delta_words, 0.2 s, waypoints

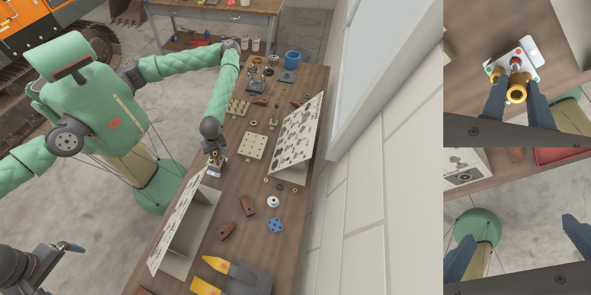R -500 625 19, 0 100 0, -42 0 -91, 110. L -98 824 509, 0 100 0, -92 0 -39, 24. Base. Camera 984, -7 83 56, 100 8 0

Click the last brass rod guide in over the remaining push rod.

R right 0 tipaway 0 L right 2 down 11 near 1 close 24 B500500500
